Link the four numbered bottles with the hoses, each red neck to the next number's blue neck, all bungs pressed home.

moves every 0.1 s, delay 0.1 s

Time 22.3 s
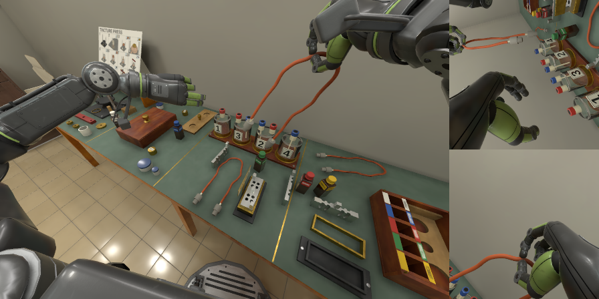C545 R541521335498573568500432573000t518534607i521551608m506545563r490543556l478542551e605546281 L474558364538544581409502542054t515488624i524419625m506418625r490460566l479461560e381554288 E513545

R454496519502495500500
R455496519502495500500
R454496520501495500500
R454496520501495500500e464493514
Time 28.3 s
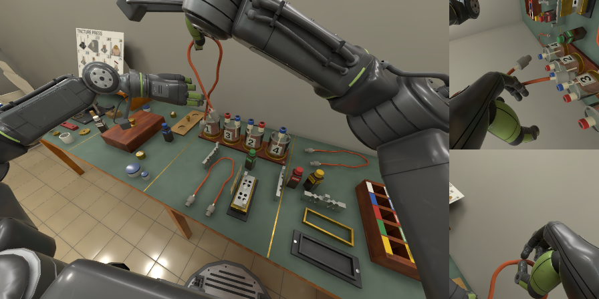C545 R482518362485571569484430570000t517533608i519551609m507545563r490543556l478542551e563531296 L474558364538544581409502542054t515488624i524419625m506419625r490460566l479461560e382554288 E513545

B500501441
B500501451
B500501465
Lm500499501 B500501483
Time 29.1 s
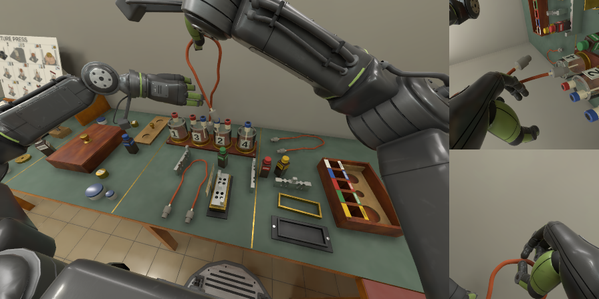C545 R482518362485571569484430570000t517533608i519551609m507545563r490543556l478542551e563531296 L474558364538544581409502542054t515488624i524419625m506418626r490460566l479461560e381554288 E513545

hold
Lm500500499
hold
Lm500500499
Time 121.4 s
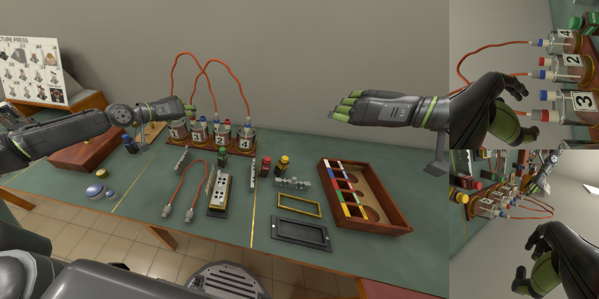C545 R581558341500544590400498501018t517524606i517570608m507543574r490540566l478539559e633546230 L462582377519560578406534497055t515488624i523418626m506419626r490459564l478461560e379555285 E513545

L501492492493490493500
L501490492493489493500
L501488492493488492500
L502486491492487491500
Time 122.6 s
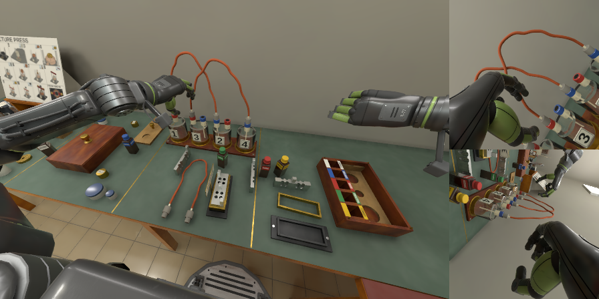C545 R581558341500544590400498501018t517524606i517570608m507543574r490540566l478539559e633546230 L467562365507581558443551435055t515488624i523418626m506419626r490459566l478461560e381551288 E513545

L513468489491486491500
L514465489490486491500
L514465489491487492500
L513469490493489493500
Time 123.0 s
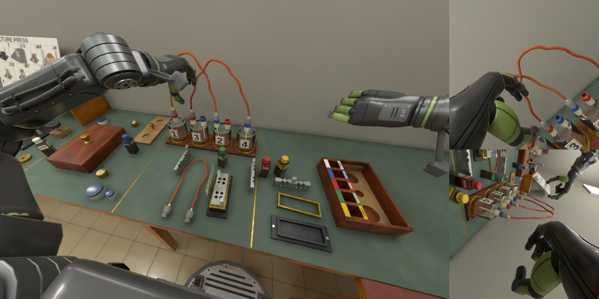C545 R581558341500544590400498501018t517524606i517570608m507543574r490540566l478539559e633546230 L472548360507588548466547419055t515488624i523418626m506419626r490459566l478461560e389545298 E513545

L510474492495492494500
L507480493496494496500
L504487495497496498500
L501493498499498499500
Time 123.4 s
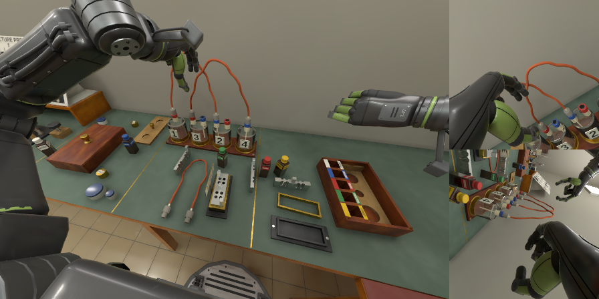C545 R581558341500544590400498501018t517524606i517570608m507543574r490540566l478539559e632546230 L477539357509590542479543412055t515488624i523418626m506419626r490459566l478461560e397538304 E513545

L500497499
L499499499
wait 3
L498500499
hold
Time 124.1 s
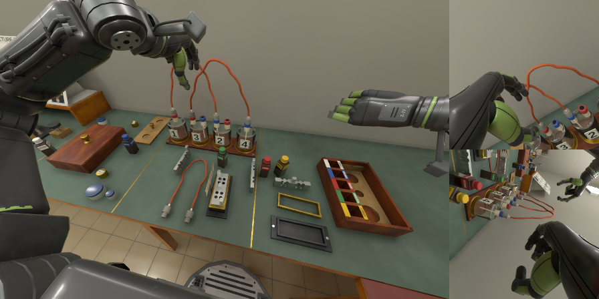C545 R581558341500544590400498501018t517524606i517570608m507543574r490540566l478539559e632545230 L477538357509591541481542412055t515488624i523418626m506419626r490459566l478461560e398536305 E513545

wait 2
Li500499500
Lt500504501i499494501m500508497
Lt500513501i496485500m499524483
Lt500520500i494480499m499533465
Lt500519498i494483497m500527455
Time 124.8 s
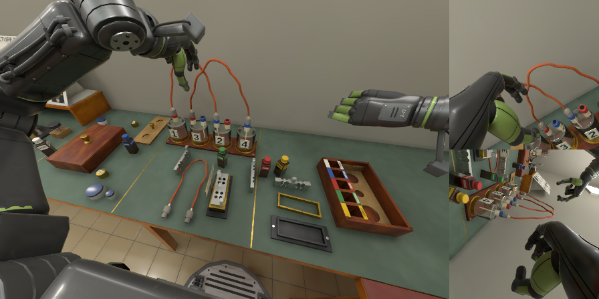C545 R581558341500544590400498501018t517524606i517570608m507543574r490540566l478539559e632545230 L477538357509591541481542412058t515493625i522411626m506430620r490459566l478461560e398537305 E513545

Li495491498m501513468
hold
Lm501501495
hold
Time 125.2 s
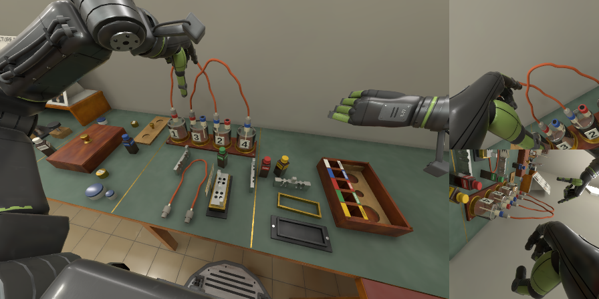C545 R581558341500544590400498501018t517524606i517570608m507543574r490540566l478539559e633545230 L477538357509591541481542412071t515512623i515395624m506456576r490459566l478461560e398537305 E513545

Ri500500501 Lm500500499
Rt501497506i499505508m499500507
Rt501486515i501518516m498508527
Rt501473517i503529515m499535546
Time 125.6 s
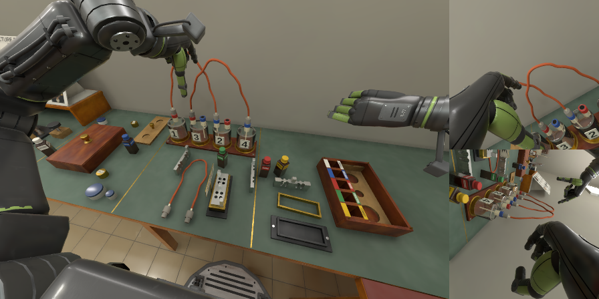C545 R581558341500544590400498501021t517522610i517573613m506543579r490540566l478539559e633545230 L477538357509591541480542412072t515512623i515394624m506457574r490459566l478461560e398537305 E513545

Rt498469510i504526508m500558541
Rt498478502i506516500m501547522
Rt497490499i504507499m502529504
Rt499496499i503503499m501513499
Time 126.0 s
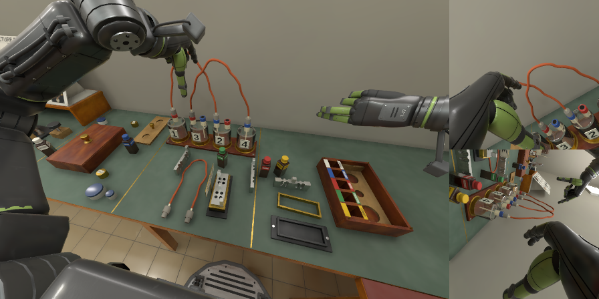C545 R581558341500544590400498501095t516490624i522603625m506597626r490540566l478539559e633545230 L477538357509591541480542412072t515512623i515394624m506457574r490459566l478461560e398537305 E513545

hold
Rm500504500
hold
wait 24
Rt499515501i500485501m500489500 L501507492497500501500t500485501i500516501
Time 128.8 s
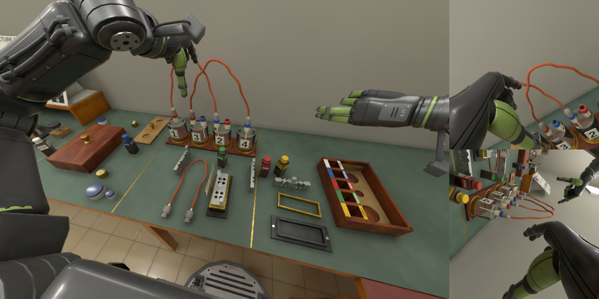C545 R581558341500544590400498501096t516488623i524606624m506607625r490540566l478539559e633545230 L477538357509591541481542412072t515512623i515394624m506457574r490459566l478461560e398537305 E513545

R500499498t499516501i500484501m500488500 L503517485493501502500t500484501i500518498
R501499498501500499500t500514501i500486501m500488500 L504532483491505503500t500486499i500515495
R500498498t500511500i500488500m500488500 L504543483490509504500t500491493i501513483
R499498498t500506500i500495500m500488500 L503549486490513504500t501489486i501511486
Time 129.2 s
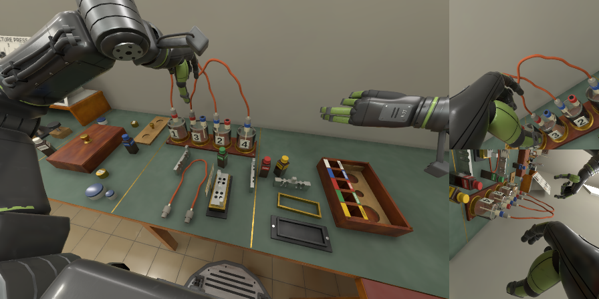C545 R581558340500544590400498501075t515503624i524590625m506595625r490540566l478539559e632546230 L478546352507594533477534409047t515497624i515413622m506457574r490459566l478461560e397539305 E513545

Rt500506500i500496500m500490500 L501549490492516504500t501490485i502510490e485520490
Rt500504500i500498500m500495500 L501547493494517504500t501489488i501510497e485519489
Rt500502500m500500499r500500499 L501544495494517504500t501489494i501511499e487516490
Rt500507500i500495500m500498500r500500498l501500499 L501541496495518504500t501491498i501505500e489516491
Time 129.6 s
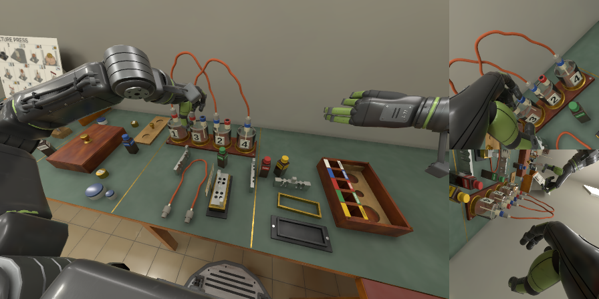C545 R581558340501544590400499501058t515510625i524583625m506583625r490540566l478539559e633546229 L479568347507598520455521413027t516484608i517427608m506457574r490459566l478461560e392547302 E513545

Rt500501500i500499500r499500500l501500500 L500537497496518503500t501491500i501504500
Rt500505500i500497500m500495500r500500499l500500499 L499535498496518503500t499501500i500502499m500500499l500500499
Rt500498500i500501500m501500500r500500501l500500501 L500533499497518503500t500502500i500502500m500500499l501500500
Ri500501500m500501500 L500531499497518502500t500499500i500501500m500499500
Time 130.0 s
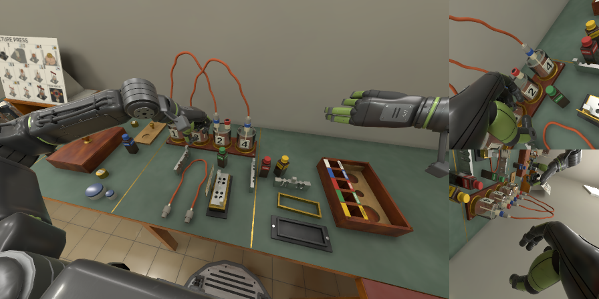C545 R581558340501544590400499501051t515514625i524580625m506580625r490540565l479539559e633546229 L480585345505599511432511428013t517473607i518434607m506457574r490459566l478461560e388554298 E513545

L500529499497518502500m500500501
L500527499498518502500t501495500
L500526499498518502500t500497499i500504499m500500499l500500499
L500525499498518503500t501492496i502510496m500500497r500500497l500500498
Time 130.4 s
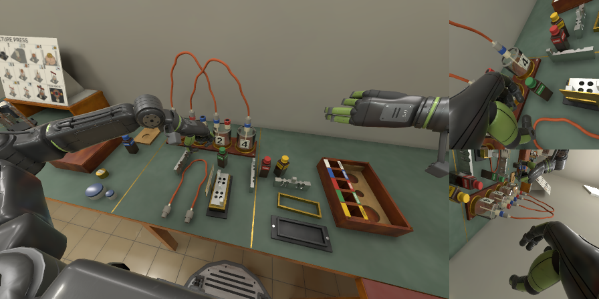C545 R581558340501544590400499501053t515513625i524581625m506581625r490540566l479539560e633546229 L480599345504600505414506449012t517473607i518435608m506456574r490459566l479461560e388559298 E513545

L500523499498519503500t500499499i500502499m500500499r500501500l500499500
L500522500498519502500t500501501i499497501m500500501r500500501l500500501
L499522500498517502500m500500502
L499524499499511501500e505506504
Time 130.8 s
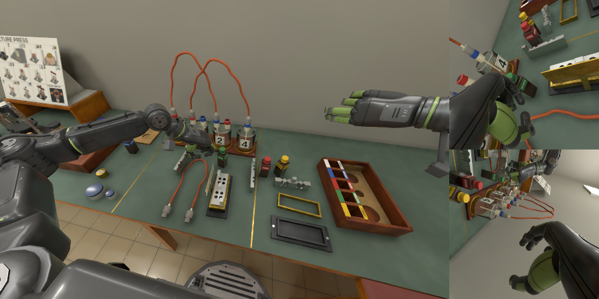C545 R581558340501544590400499501053t515513625i524581625m506581625r490540566l479539560e633546229 L480610345501600501403501475006t518469605i518439606m506457573r490460565l479461559e391563301 E513545

L500523499
L500514499
L499504499
hold
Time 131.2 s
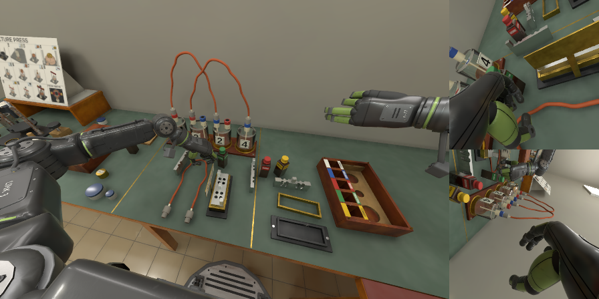C545 R581558340501544590400499501053t515513625i524581625m506581625r490540566l479539560e633546229 L480619344500600499401500485009t518470606i518436607m506456574r490460566l479461560e393566302 E513545

hold
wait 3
L500498500
hold
hold
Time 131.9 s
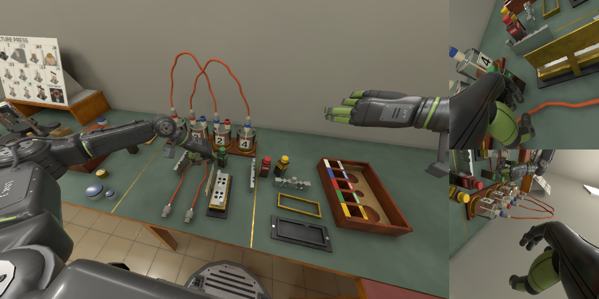C545 R581558340501544590400499501053t515513625i524581625m506581625r490540566l479539560e633546229 L480619345500600500401500484009t518470606i518436607m506456574r490460566l479461560e393566302 E513545

L500499499
hold
L500501499
L500505500
L501509500
L502513501
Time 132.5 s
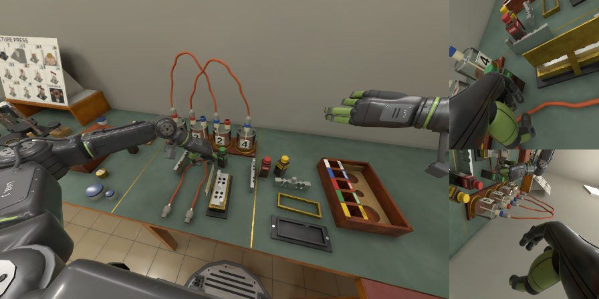C545 R581558340501544590400499501053t515513625i524581625m506581625r490540566l479539560e633546229 L480621345500600500401500484009t518470606i518436607m506456574r490460566l479461560e393566302 E513545

L501515501
L501516501
L501514500
L500510499501500500500
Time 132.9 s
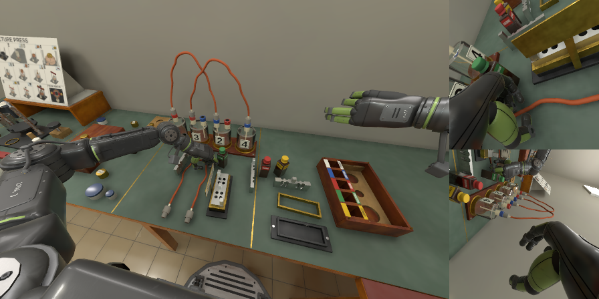C545 R581558340501544590400499501053t515513625i524581625m506581625r490540566l479539560e633546229 L481628345500600500401500484009t518470606i518436607m506456574r490460566l479461560e394569303 E513545

L499506499
hold
Li500499501
hold
hold
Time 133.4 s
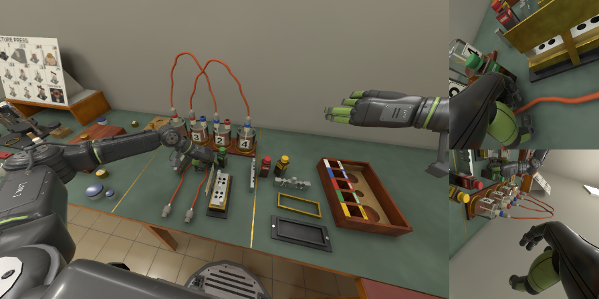C545 R581558340501544590400499501053t515513625i524581625m506581625r490540566l479539560e633546229 L481630345500600500401500484009t518470606i518436607m506456574r490460566l479461560e395570303 E513545

Lt500495500i500504501
hold
Li500504500
Li501505500
Lt500499500
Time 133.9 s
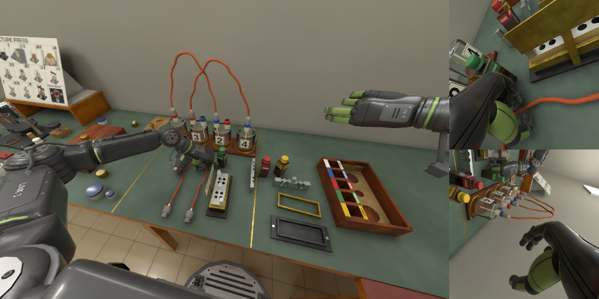C545 R581558340501544590400499501053t515513625i524581625m506581625r490540566l479539560e633546229 L481630345500600500401501484003t518466606i518439607m506457574r490460566l479461560e395570303 E513545

Lt500503500i501504500
Lt500504500i500504501
Li500504501
Li500504501
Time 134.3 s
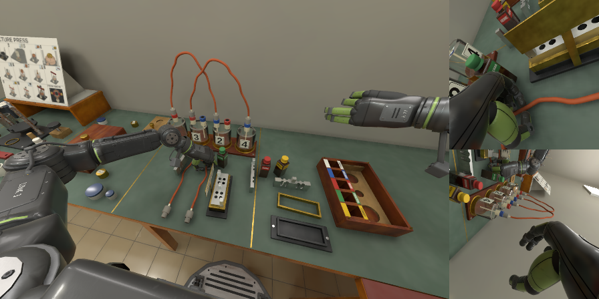C545 R581558340501544590400499501053t515513625i524581625m506581625r490540566l479539560e633546229 L481630345501600500401501484003t518468606i519444607m506457574r490460566l479461560e395570303 E513545

Li500505500
hold
Li501504499
Li501504499
Lt500497499i500502499l500500499
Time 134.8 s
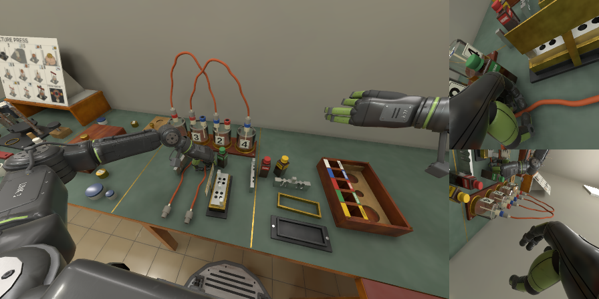C545 R581558340501544590400499501053t515513625i524581625m506581625r490540566l479539560e633546229 L481630345501600500401501484001t518469606i519449608m506457574r490460566l479461560e395570303 E513545

Lt500495498i500504498m500500497r500500497l500500498
Lt500493498i501505497l501500497
Lt500494498i501506497m500500497r500500497
Lt500494497m500500497r500500497l501499497
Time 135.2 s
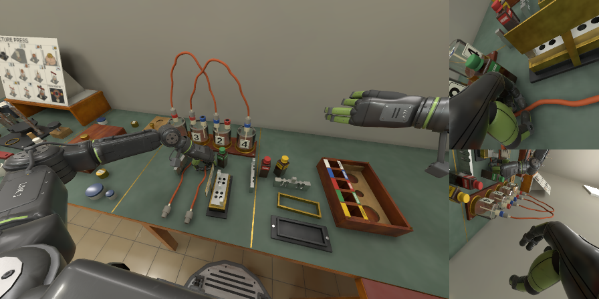C545 R581558340501544590400499501053t515513625i524581625m506581625r490540566l479539560e633546229 L481630346501600500401501484000t518466606i519449608m506456572r490460564l479461557e395570303 E513545

Lt500494497i501507496m500500497r500500497
Lm500500497r500500497l500500498
Lm500500497r500500497l500500498
Lm500500497l500500498
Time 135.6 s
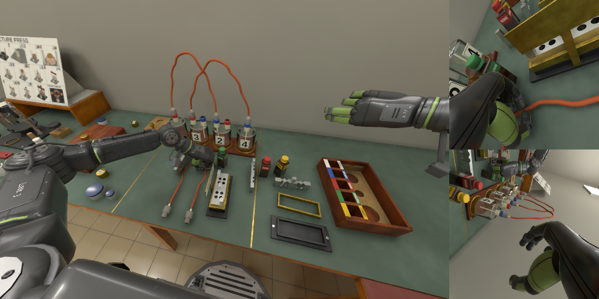C545 R581558340501544590400499501053t515513625i524581625m506581625r490540566l479539560e633546229 L481630345501600500401501484000t518466606i519449608m506456568r490460560l479460555e395570303 E513545

Lm500500497r500499497l500499498
L499497499m500500497l500499498
L498489499
L497479497i502508495m500499498r499499499l500499499
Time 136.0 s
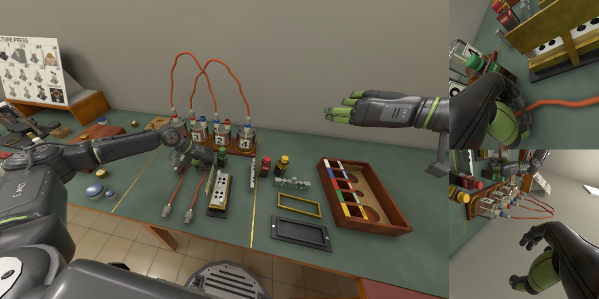C545 R581558340501544590400499501053t515513625i524581625m506581625r490540566l479539560e633546229 L481629345500600500401500484000t518466607i519449608m507456564r491459557l479459552e395570303 E513545

L496471493
L493464488r499499499
L488459482r500499499e485482488
L484459476e480480482
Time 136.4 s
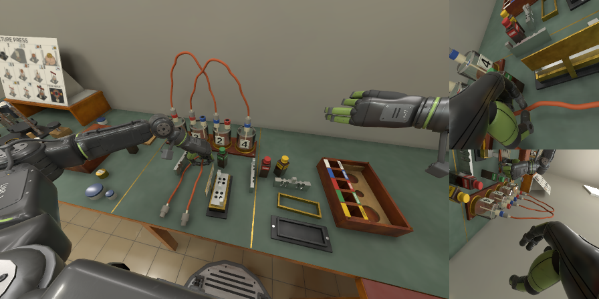C545 R581558340501544590400499501053t515513625i524581625m506581625r490540566l479539560e633546229 L478616342500600501401500484000t518466607i519449608m507455563r490458556l478459551e391566300 E513545

L481462471
L480465469r500499500
L479466468
L479466468
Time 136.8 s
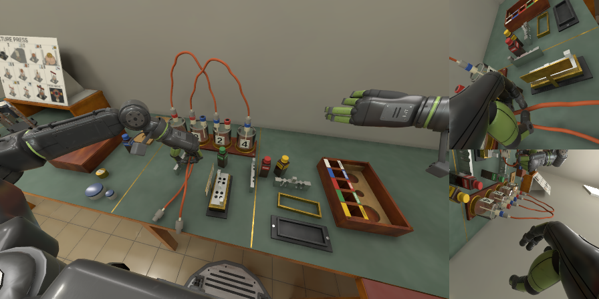C545 R581558340501544590400499501053t515513625i524581625m506581625r490540566l479539560e633546229 L470599329500600501401500484000t518466607i519449608m507455563r490457556l478459551e382558291 E513545

L479466468
L479465469
L480462470
L482460473
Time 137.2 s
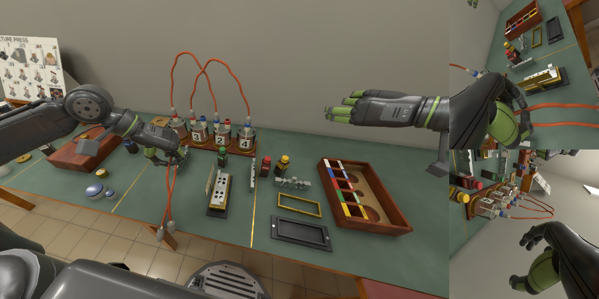C545 R581558340501544590400499501053t515513625i524581625m506581625r490540566l479539560e633546230 L461584316500600501401500484000t518466607i519449608m507455563r490457556l478459551e375554278 E513545

L485458476
L487455480
L489452483
L491451486
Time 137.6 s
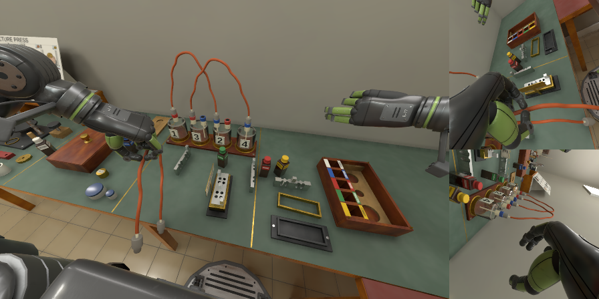C545 R581558340501544590400499501053t515513625i524581625m506581625r490540566l479539560e633546230 L454565306500600501401500484000t518466607i519449608m507455563r490457556l478459551e372551271 E513545

L493450489e508488518
L495449493e510484522
L497448495
L498452496
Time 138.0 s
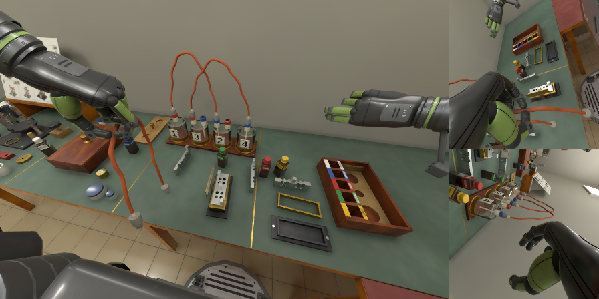C545 R581558340501544590400499501053t515513625i524581625m506581625r490540566l479539560e633546230 L451544302500600501401500484000t518466607i519448609m507455563r490457556l478459551e375547277 E513545

L499459497
L500469498
L500477499
L499485500
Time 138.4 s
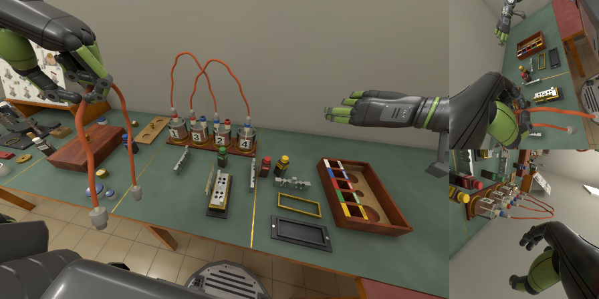C545 R581558340501544590400499501053t515513625i524581625m506581625r490540566l479539560e633546229 L451528301500600500401500484000t518466607i519448609m507455563r490457556l478459551e381538287 E513545

hold
hold
hold
L500499499
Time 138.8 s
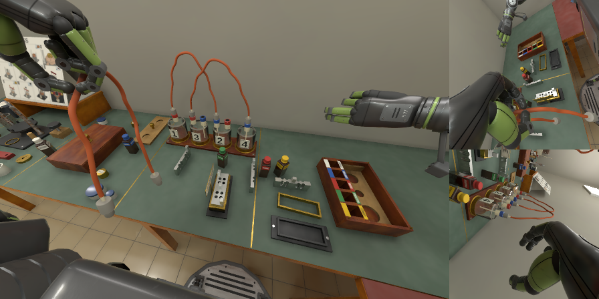C545 R581558340501544590400499501053t515513625i524581625m506581625r490540566l479539560e633546229 L450525301500600500401500484000t518466607i519448609m507455563r490457556l478459551e383536288 E513545

hold
hold
hold
hold
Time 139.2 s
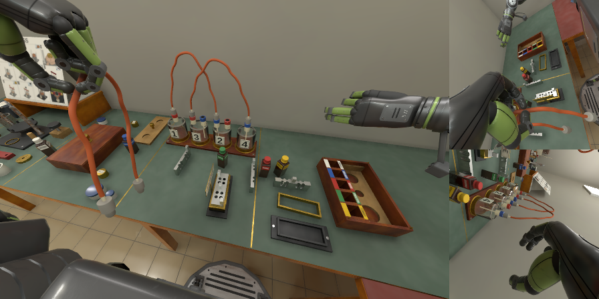C545 R581558340501544590400499501053t515513625i524581625m506581625r490540566l479539560e633546229 L451525301500600500401500484000t518466607i519448609m507455563r490457556l478459551e383536288 E513545

hold
hold
hold
hold
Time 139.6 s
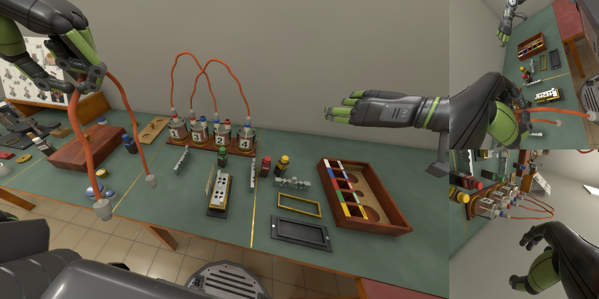C545 R581558340501544590400499501053t515513625i524581625m506581625r490540566l479539560e633546229 L451525301500600500401500484000t518466607i519448609m507455563r490457556l478459551e383536288 E513545

hold
hold
hold
hold
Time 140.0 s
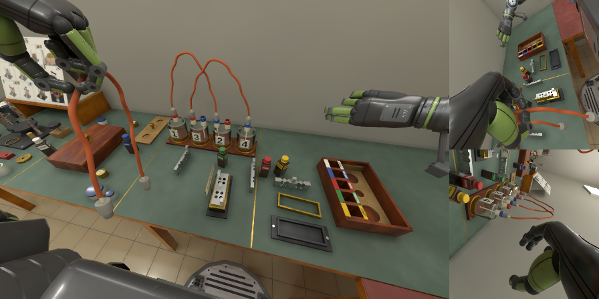C545 R581558340501544590400499501053t515513625i524581625m506581625r490540566l479539560e633546229 L451525301500600500401500484000t518466607i519448609m507455563r490457556l478459551e383536288 E513545

hold
hold
hold
hold
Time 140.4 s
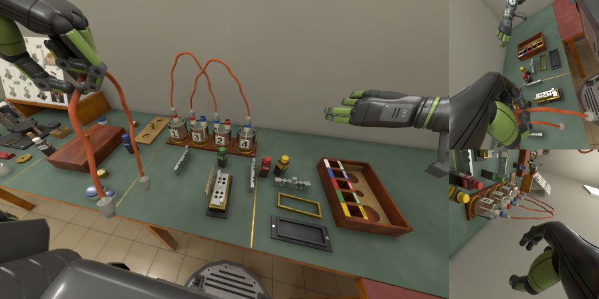C545 R581558340501544590400499501053t515513625i524581625m506581625r490540566l479539560e633546229 L451525301500600500401500484000t518466607i519448609m507455563r490457556l478459551e383536288 E513545

hold
hold
hold
hold
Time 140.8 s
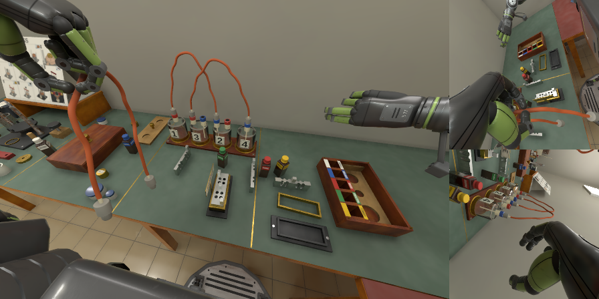C545 R581558340501544590400499501053t515513625i524581625m506581625r490540566l479539560e633546229 L451525301500600500401500484000t518466607i519448609m507455563r490457556l478459551e383536288 E513545

hold
hold
hold
hold
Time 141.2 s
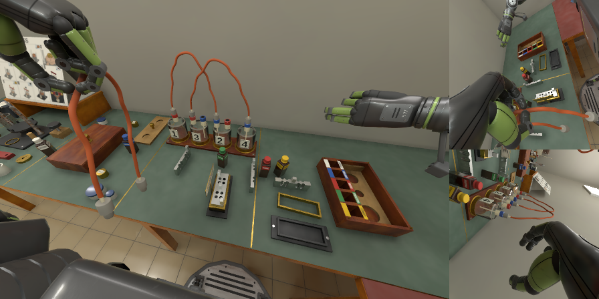C545 R581558340501544590400499501053t515513625i524581625m506581625r490540566l479539560e633546229 L451525301500600500401500484000t518466607i519448609m507455563r490457556l478459551e383536288 E513545

hold
hold
hold
hold
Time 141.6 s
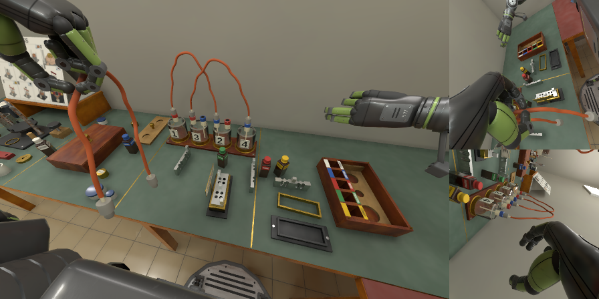C545 R581558340501544590400499501053t515513625i524581625m506581625r490540566l479539560e633546229 L451525301500600500401500484000t518466607i519448609m507455563r490457556l478459551e383536288 E513545

hold
hold
hold
hold
